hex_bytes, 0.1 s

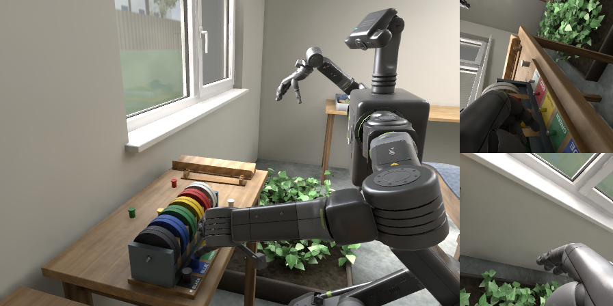R 280 230 1438, 0 100 0, -75 0 66, 96, tips 15 -12 123, 21 106 124, 4 106 125, -13 107 122, -28 104 102. L -57 478 646, -51 81 29, -37 10 -92, 21, tips 9 -23 124, 15 -74 126, 6 -43 74, -10 -40 66, -21 -39 60. Base. Camera 534, 0 33 94, 100 -1 0

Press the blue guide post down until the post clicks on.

8077FF7FE8008008000008008008008008008008008008008008008008008008007747EA73B8008008009CC8118157FC800800800800800800800800800800800800800800800
